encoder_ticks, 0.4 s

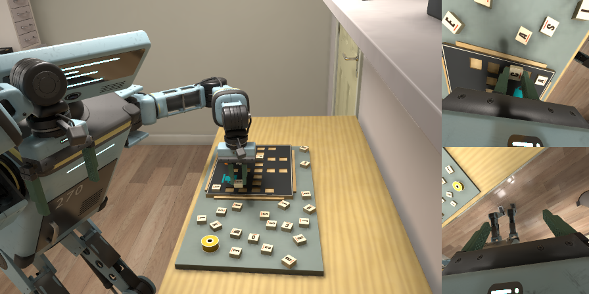R joints 163 50 -87 114 -51 109 -109, 367 -227 1136, 0 0 -100, 0 -100 0, 110. L joints 119 65 -84 121 91 -92 -13, 440 304 876, 0 -2 -100, -93 -37 0, 26. Torso joints 340. Base. Camera 929 -628 1505, -45 78 -44, 88 47 -7
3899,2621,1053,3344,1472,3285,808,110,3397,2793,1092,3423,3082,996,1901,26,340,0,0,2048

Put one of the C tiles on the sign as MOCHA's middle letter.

3899,2621,1053,3344,1472,3285,808,110,3375,2820,1088,3408,3063,1014,1833,0,340,0,0,2048
